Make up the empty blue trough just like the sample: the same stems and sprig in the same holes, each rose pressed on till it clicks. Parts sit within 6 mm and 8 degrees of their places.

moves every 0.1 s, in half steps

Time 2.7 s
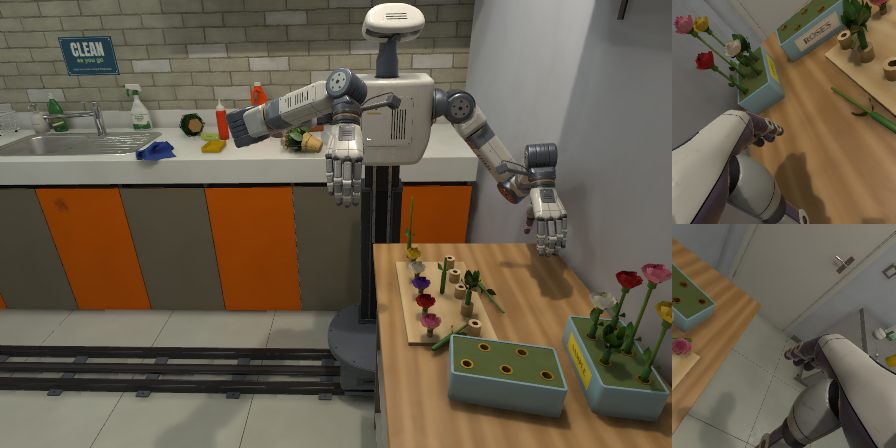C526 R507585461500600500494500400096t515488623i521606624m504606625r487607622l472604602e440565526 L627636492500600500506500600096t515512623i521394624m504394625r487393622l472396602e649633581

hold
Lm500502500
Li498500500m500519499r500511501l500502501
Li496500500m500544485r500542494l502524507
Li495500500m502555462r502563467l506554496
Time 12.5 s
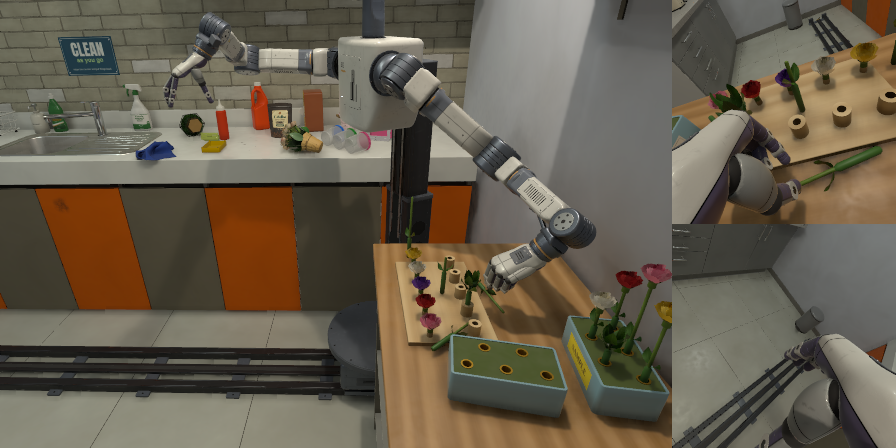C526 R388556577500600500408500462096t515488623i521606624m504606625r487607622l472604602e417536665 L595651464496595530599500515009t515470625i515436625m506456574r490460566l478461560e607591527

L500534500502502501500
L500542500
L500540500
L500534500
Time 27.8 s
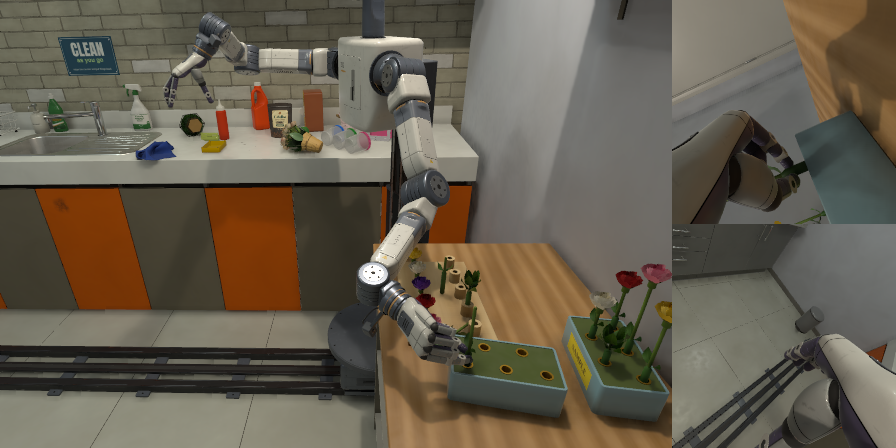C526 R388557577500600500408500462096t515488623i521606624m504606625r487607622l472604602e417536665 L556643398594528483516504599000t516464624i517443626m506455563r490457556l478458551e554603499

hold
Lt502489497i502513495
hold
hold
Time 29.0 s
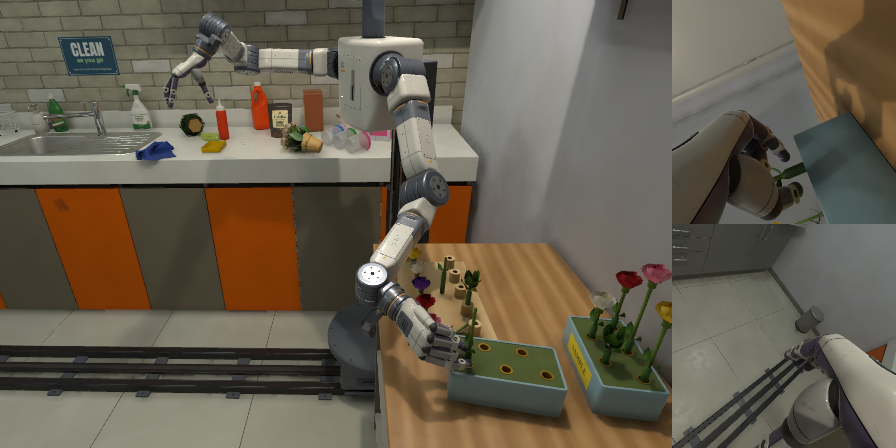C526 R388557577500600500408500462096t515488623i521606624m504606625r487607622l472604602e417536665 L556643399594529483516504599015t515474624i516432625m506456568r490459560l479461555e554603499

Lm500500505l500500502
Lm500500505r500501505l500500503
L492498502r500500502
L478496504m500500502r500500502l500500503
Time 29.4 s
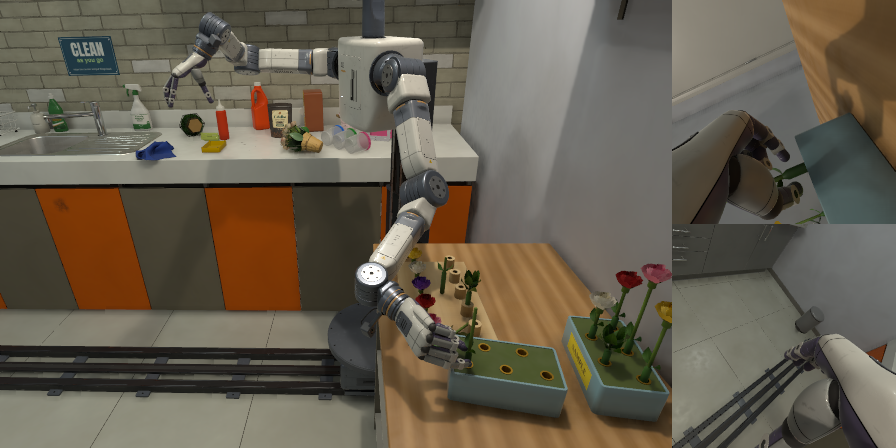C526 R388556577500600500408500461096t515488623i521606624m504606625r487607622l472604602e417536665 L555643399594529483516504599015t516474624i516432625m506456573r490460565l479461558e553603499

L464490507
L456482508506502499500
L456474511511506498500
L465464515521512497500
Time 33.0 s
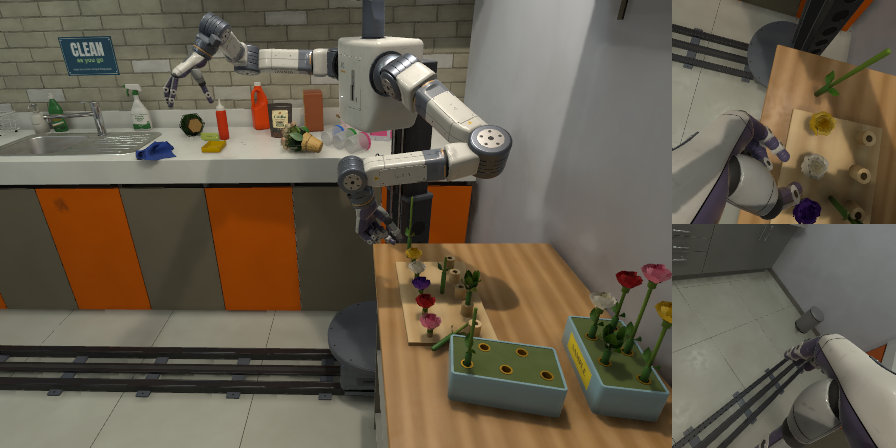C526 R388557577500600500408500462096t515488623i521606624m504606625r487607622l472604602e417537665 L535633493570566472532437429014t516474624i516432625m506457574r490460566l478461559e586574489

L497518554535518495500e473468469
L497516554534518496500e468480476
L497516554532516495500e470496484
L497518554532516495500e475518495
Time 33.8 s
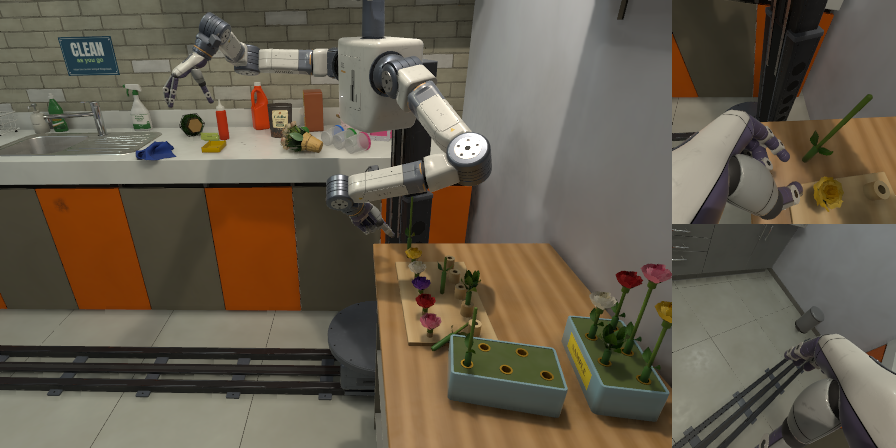C526 R388557577500600500408500461096t515488623i521606624m504606625r487607622l472604602e417537665 L534640517569571487505477403014t516474624i516432625m506457574r490460566l478461559e575577484

L507520551532520495500e476530507
L513522545529518496500e482526509
L519522532524514497500
L522522517518510498500
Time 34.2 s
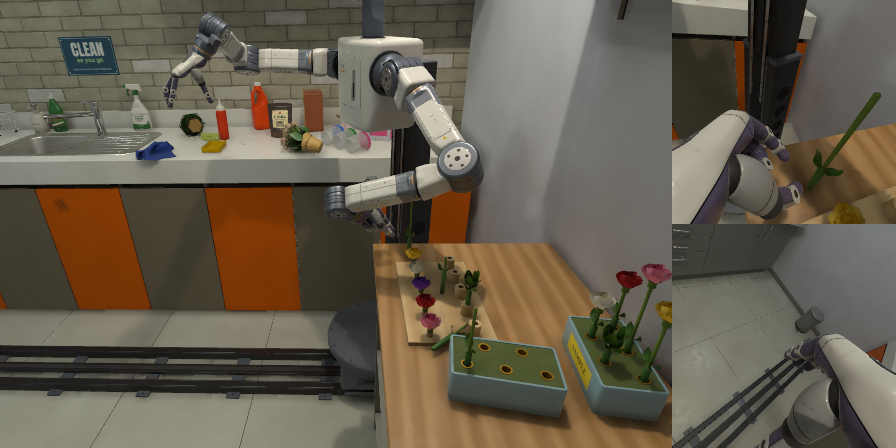C526 R388557577500600500408500462096t515488623i521606624m504606625r487607622l472604602e417536665 L537644526570571492492497400014t516474624i516432625m506457574r490460566l478461559e571583486

L519516504
L510508500503502499500
hold
hold
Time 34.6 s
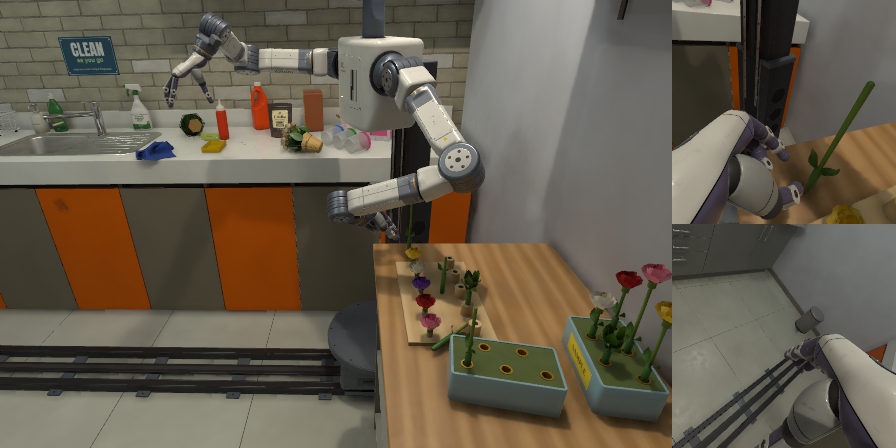C526 R388557577500600500408500461096t515488623i521606624m504606625r487607622l472604602e417536665 L539646526570571493490499400014t516474624i516432625m506457574r490460566l478461559e572583487

hold
L508506498
L519514496
L528520498503500499500
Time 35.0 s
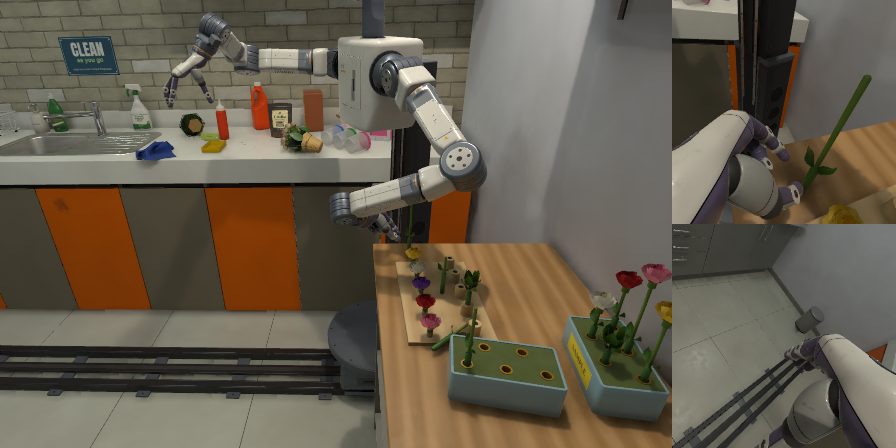C526 R388557577500600500408500462096t515488623i521606624m504606625r487607622l472604602e417536665 L542648525570571493490499400014t516474624i516432625m506457574r490460566l478461559e573583487

L531520497
L529514496
L524508497
L523504499
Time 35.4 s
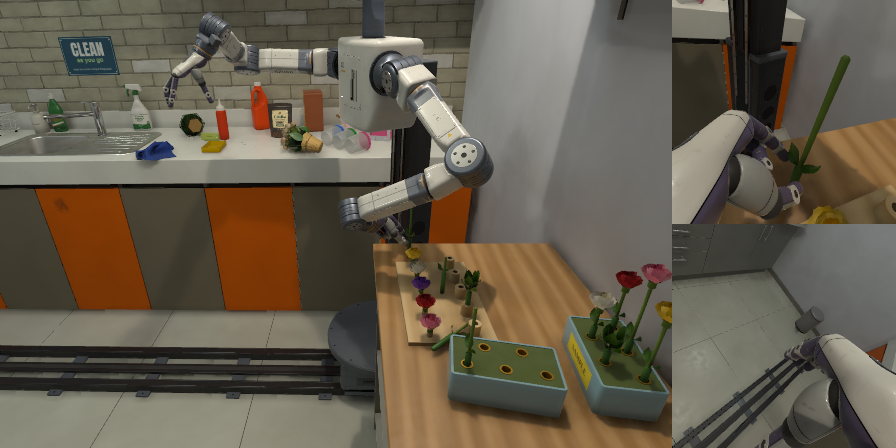C526 R388557577500600500408500462096t515488623i521606624m504606625r487607622l472604602e417536665 L548651525570571494490500400014t516474624i516432625m506457574r490460566l478461559e576580487

L521504497
L513502499
L504500501500498500500
hold
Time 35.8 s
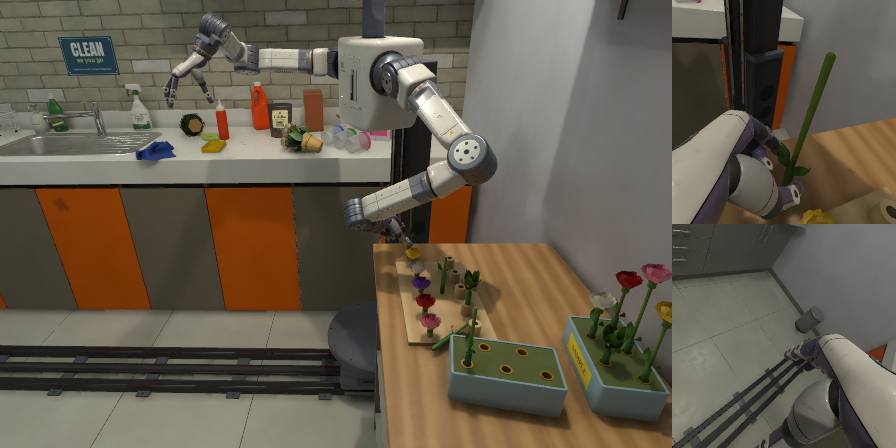C526 R388556577500600500408500462096t515488623i521606624m504606625r487607622l472604602e417536665 L550651525570571494491500400014t516474624i516432625m506457574r490460566l478461559e577578486

Lt500496500i500505500
hold
Li500505500
Lt499497500i500505500
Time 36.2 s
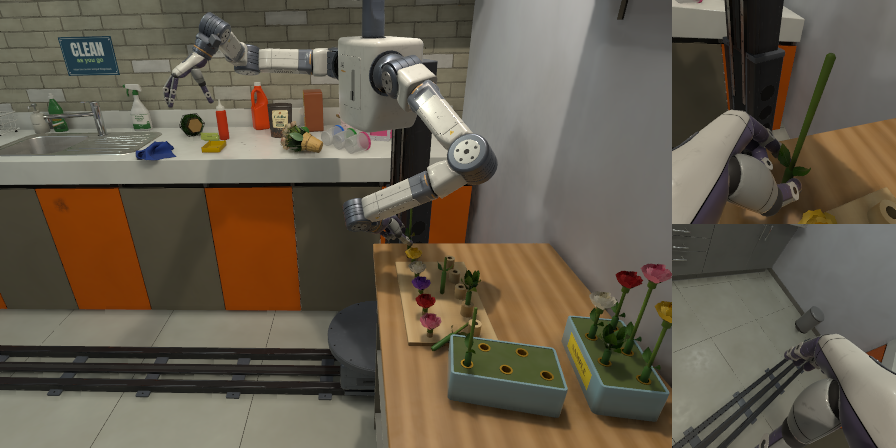C526 R388557577500600500408500462096t515488623i521606624m504606625r487607622l472604602e417536665 L550651525570571494491500400008t516470624i516437626m506457574r490460566l478461559e577578486

Lt499497500i500505500
Li500506500
Lt500497500i501506500
Lt500497500i501506500
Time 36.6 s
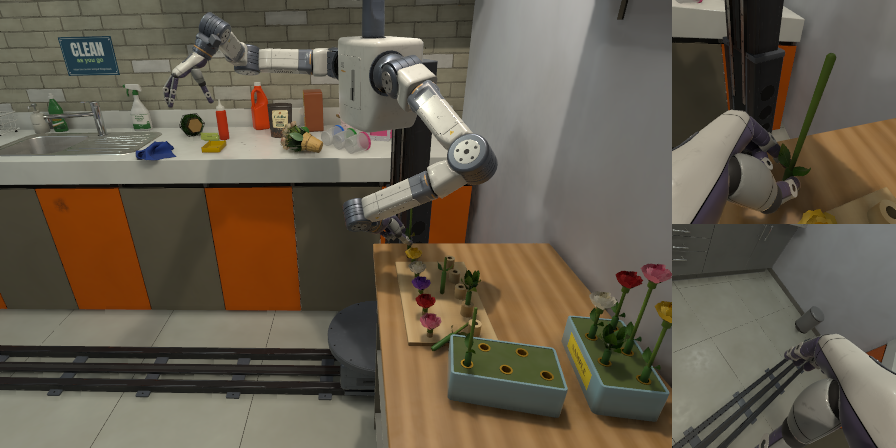C526 R388557577500600500408500462096t515488623i521606624m504606625r487607622l472604602e417536665 L550651525570571494491500400003t515467624i516443626m506457574r490460566l478461559e577578486

Lt500498500i500503499
Lt501493498i501507497m500500499r500500498l501500499
Lt501488496i502511495m500500497r500500497l501500497
Lt501487496i502512495
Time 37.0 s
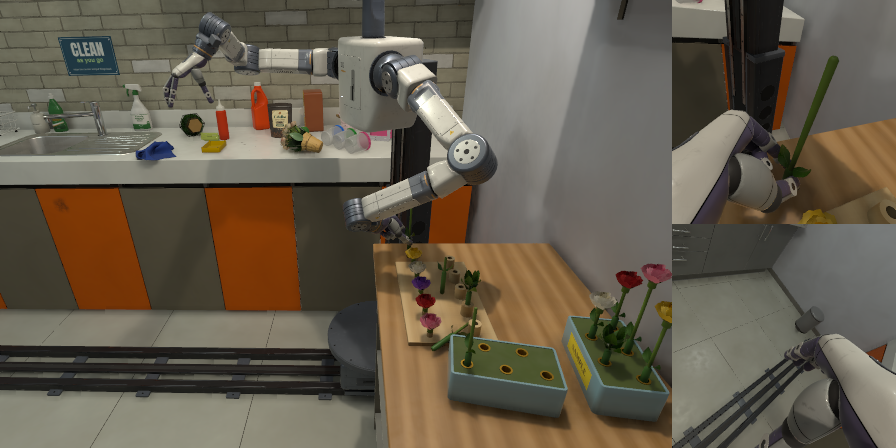C526 R388557577500600500408500461096t515488623i521606624m504606625r487607622l472604602e417536665 L550651525570571494491500400001t515466624i516445625m506456572r490460564l479461557e577578486

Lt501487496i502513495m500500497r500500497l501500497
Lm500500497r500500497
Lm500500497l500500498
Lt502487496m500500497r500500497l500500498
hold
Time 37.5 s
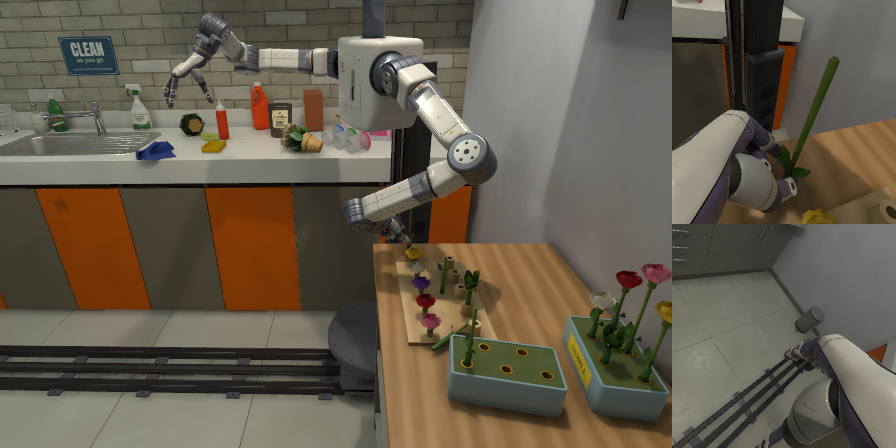C526 R388557577500600500408500462096t515488623i521606624m504606625r487607622l472604602e417536665 L550651525570571494491500400001t515466624i516445625m507456568r490460560l479461554e577578486

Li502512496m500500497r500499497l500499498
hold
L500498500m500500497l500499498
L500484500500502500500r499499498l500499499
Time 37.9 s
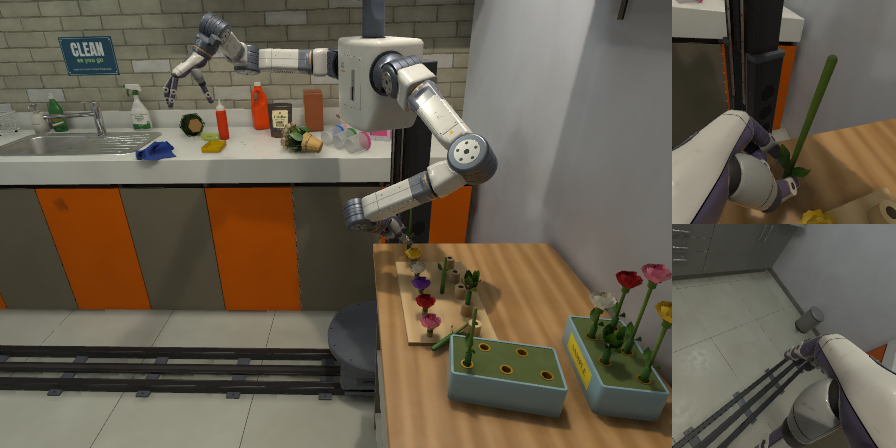C526 R388557577500600500408500462096t515488623i521606624m504606625r487607622l472604602e417536665 L550650525570571494491500400001t515466624i516445626m507456565r490459557l479460552e577578486

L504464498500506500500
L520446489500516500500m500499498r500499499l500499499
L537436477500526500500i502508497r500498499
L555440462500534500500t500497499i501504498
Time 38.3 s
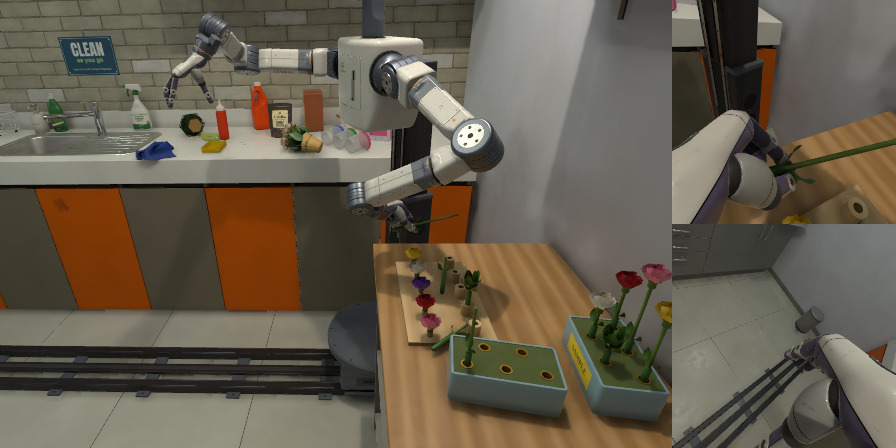C526 R388557577500600500408500462096t515488623i521606624m504606625r487607622l472604602e417536665 L555639521569571484477500403000t516461623i518450624m507455562r490457556l478458551e578568482

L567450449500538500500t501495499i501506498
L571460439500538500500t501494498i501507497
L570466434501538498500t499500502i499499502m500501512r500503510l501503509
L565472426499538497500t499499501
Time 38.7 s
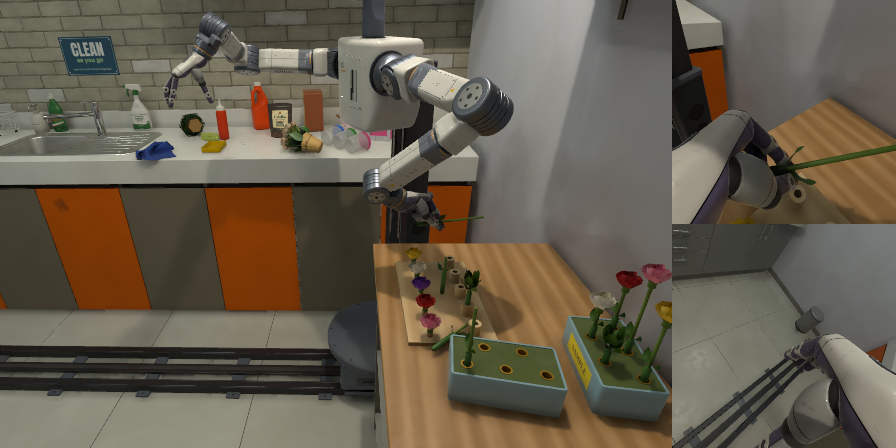C526 R388556577500600500408500462096t515488623i521606624m504606625r487607622l472604602e417536665 L570631507561571465451500413000t515462624i517448626m507457569r490459561l479461555e576545476

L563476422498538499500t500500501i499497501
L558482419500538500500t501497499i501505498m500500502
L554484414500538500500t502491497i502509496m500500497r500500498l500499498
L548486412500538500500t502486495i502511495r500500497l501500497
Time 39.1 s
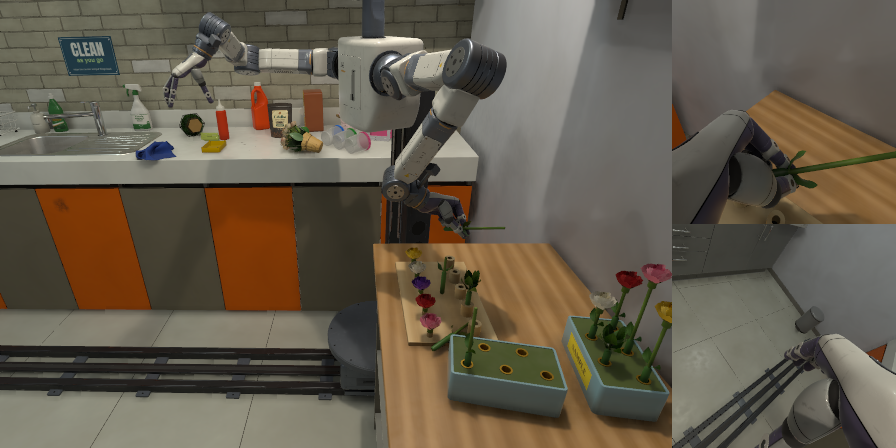C526 R388557577500600500408500462096t515488623i521606624m504606625r487607622l472604602e417536665 L581627488550571450429500430000t515464625i518452625m507456572r490460564l479461558e568527474

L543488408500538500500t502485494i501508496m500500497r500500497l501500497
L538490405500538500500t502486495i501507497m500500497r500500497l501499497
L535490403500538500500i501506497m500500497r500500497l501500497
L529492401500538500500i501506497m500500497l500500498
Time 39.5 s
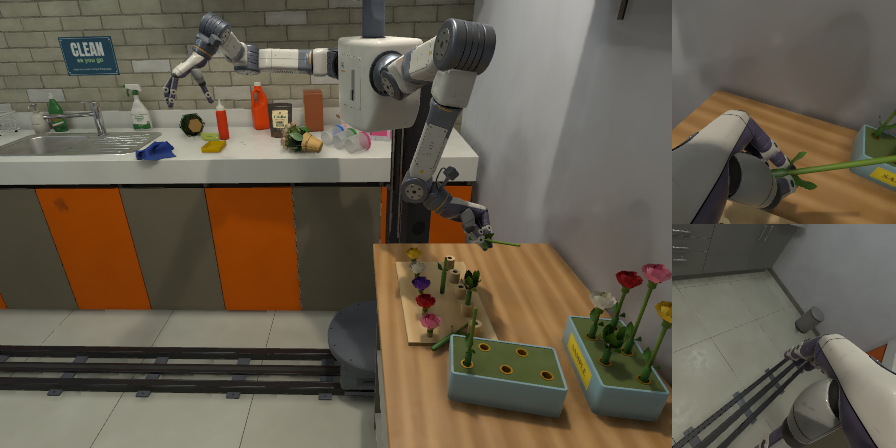C526 R388557577500600500408500461096t515488623i521606624m504606625r487607622l472604602e417536665 L589625468534571438412500452000t515464624i518452624m507456568r490460560l479461554e562516475

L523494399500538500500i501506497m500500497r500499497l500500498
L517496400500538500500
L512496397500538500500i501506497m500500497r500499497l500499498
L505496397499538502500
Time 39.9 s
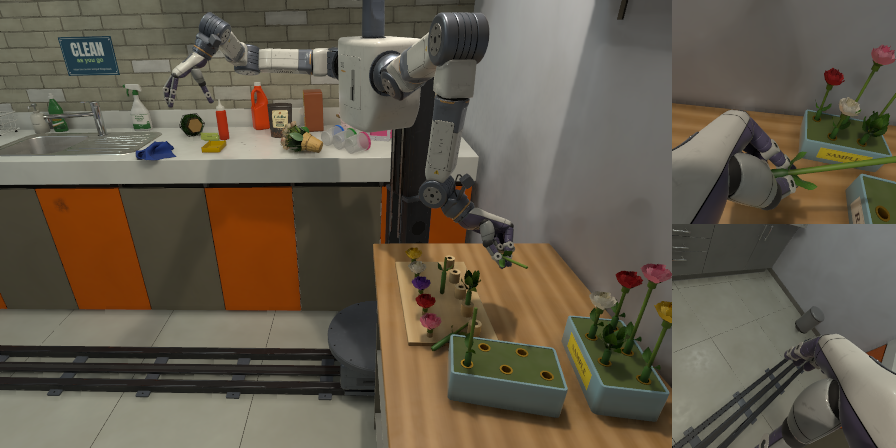C526 R388556577500600500408500461096t515488623i521606624m504606625r487607622l472604602e417536665 L591624446515571431402500479000t515464624i518452624m507456565r490459557l479460552e559512476

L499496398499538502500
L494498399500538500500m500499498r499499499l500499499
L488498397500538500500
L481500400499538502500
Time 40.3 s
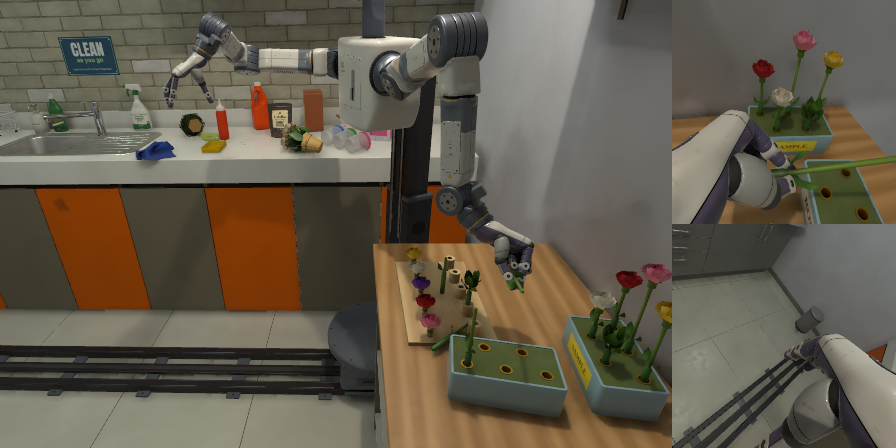C526 R388557577500600500408500461096t515488623i521606624m504606625r487607622l472604602e417536665 L588624424495571430400500507000t515464624i518452624m507455563r490458556l478459551e559513476

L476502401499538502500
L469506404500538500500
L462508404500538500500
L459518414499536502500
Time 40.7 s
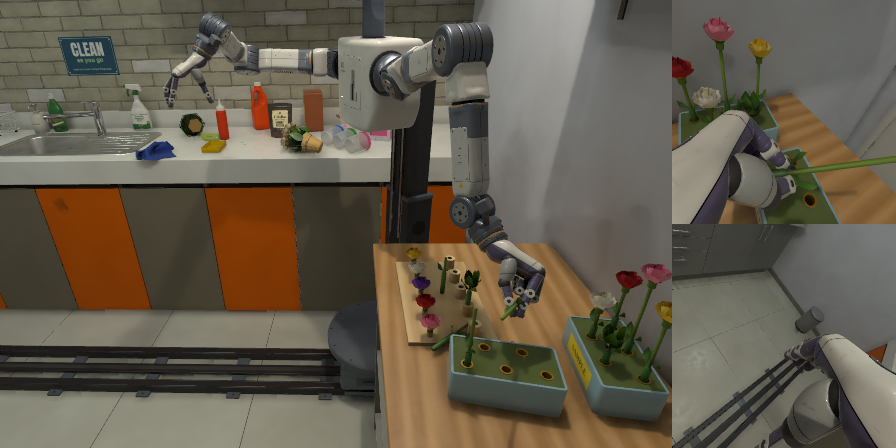C526 R388557577500600500408500461096t515488623i521606624m504606625r487607622l472604602e417536665 L581625404476571434406500534000t515464624i518452624m507455563r490458556l478459551e561517475

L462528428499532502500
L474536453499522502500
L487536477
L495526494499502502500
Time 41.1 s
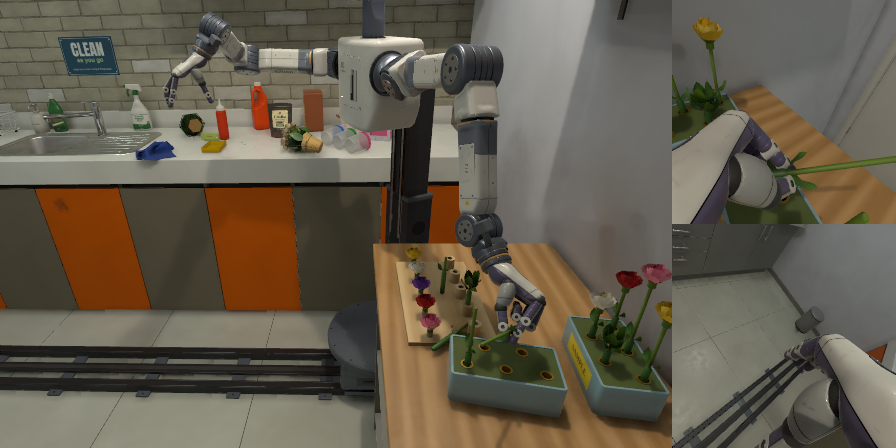C526 R388556577500600500408500461096t515488623i521606624m504606625r487607622l472604602e417536665 L576632395468571437411500546000t515464624i518452624m507455563r490458556l478459551e567526474

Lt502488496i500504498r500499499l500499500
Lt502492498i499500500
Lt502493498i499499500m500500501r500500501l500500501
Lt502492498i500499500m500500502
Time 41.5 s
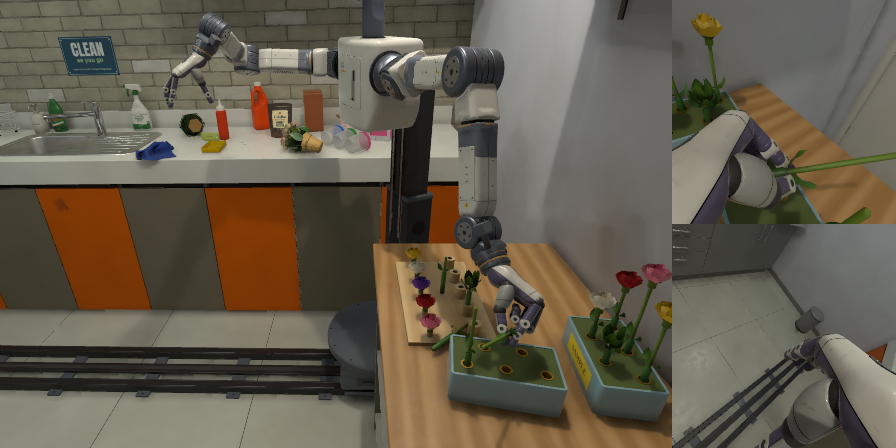C526 R388557577500600500408500462096t515488623i521606624m504606625r487607622l472604602e417536665 L576632395467571437411500546000t515463624i517451625m507455563r490458556l478458551e568528474

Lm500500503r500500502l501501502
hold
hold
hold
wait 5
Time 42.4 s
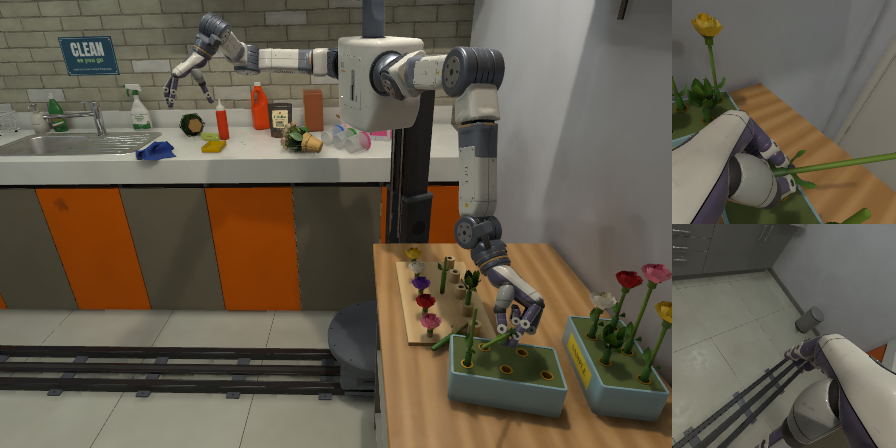C526 R388557577500600500408500462096t515488623i521606624m504606625r487607622l472604602e417536665 L576632395467571437411500546000t515463624i517451625m507455566r490457558l478459553e568528474

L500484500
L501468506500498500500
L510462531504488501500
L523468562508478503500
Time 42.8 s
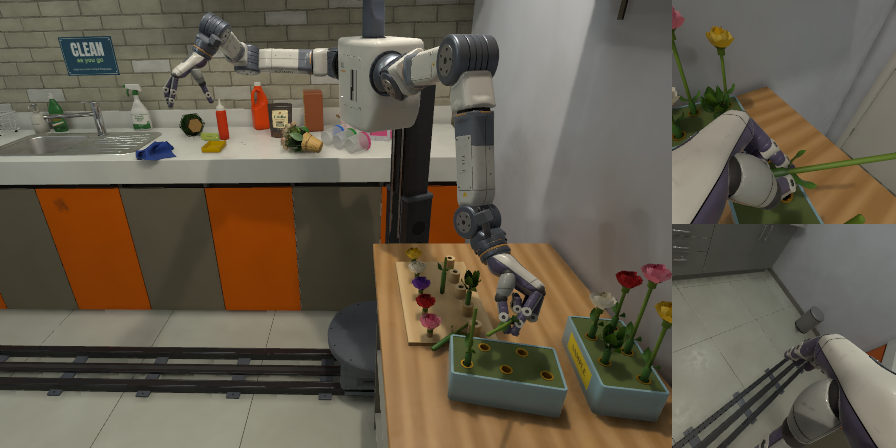C526 R388557577500600500408500462096t515488623i521606624m504606625r487607622l472604602e417536665 L577627399470572437409498541000t515463624i517451625m507455566r490457558l478459553e564522474

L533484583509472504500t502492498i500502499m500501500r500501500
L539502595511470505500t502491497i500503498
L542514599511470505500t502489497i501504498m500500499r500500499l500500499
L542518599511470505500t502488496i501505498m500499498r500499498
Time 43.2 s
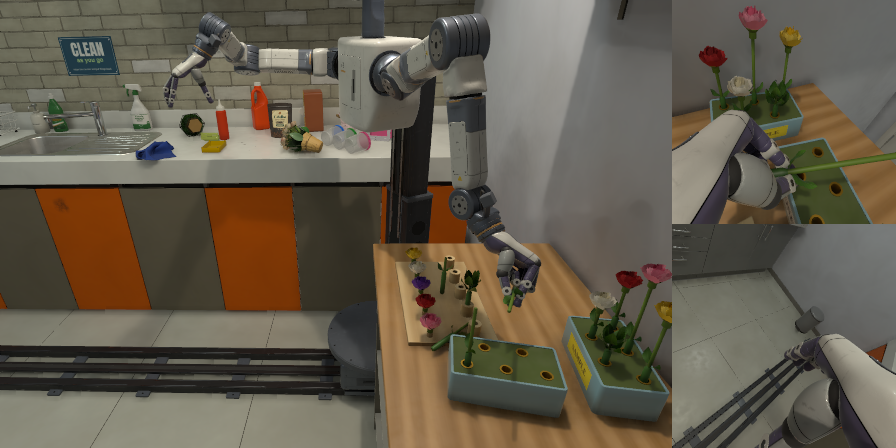C526 R388557577500600500408500462096t515488623i521606624m504606625r487607622l472604602e417536665 L586627419481575437402493521000t515463624i517451625m507456565r490458558l478459553e560514475

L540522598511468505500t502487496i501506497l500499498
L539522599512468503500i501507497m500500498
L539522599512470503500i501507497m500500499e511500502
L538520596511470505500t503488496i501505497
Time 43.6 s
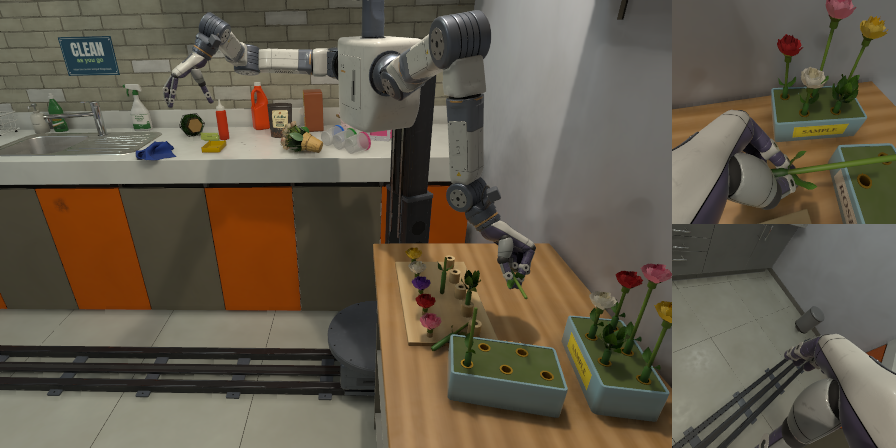C526 R388557577500600500408500461096t515488623i521606624m504606625r487607622l472604602e417536665 L594631440492580440401489498000t515463624i517452625m507455563r490457556l478458551e560513476

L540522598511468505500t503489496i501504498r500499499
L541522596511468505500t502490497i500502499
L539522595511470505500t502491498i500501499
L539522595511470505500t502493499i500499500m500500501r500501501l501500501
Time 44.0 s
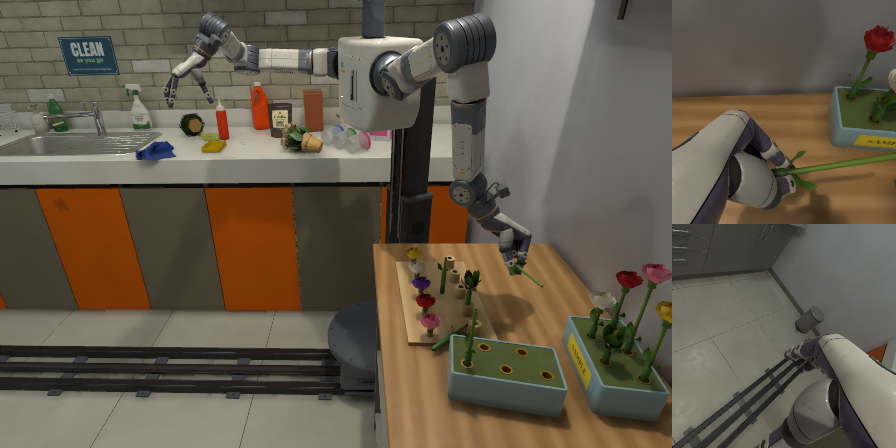C526 R388556577500600500408500462096t515488623i521606624m504606625r487607622l472604602e417536665 L603636460502584446404486475000t515464624i517451625m507455563r490457556l478458551e562514476

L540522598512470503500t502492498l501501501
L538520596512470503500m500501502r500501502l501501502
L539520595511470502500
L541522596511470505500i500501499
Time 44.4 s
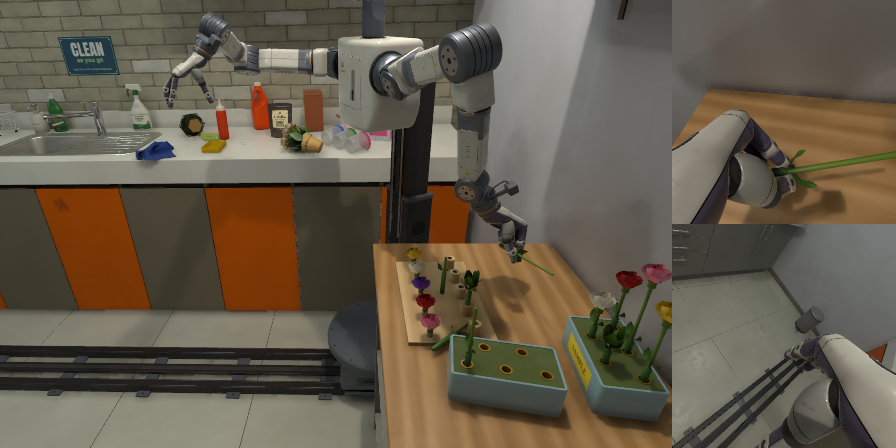C526 R388557577500600500408500461096t515488623i521606624m504606625r487607622l472604602e417536665 L612641481511588454413486453000t515463624i517450625m507456565r490458558l479459553e566519475

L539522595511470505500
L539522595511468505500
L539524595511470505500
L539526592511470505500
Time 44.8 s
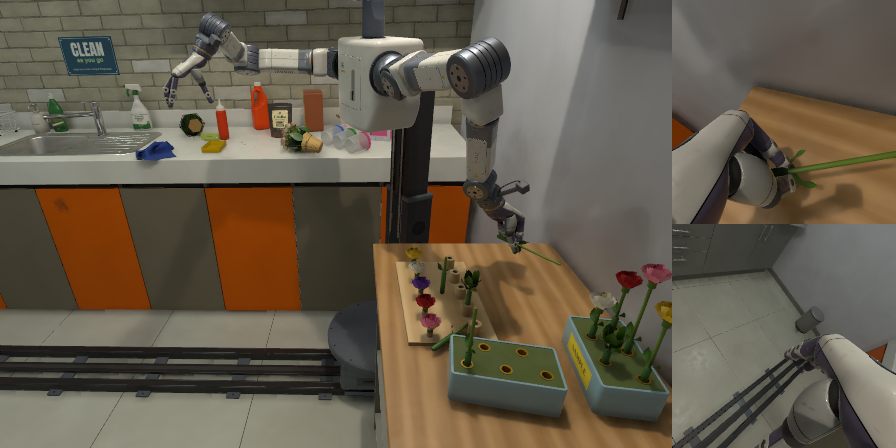C526 R388557577500600500408500461096t515488623i521606624m504606625r487607622l472604602e417536665 L621646501517592464426488434000t515463624i517450625m507456565r490458558l479459553e571526475

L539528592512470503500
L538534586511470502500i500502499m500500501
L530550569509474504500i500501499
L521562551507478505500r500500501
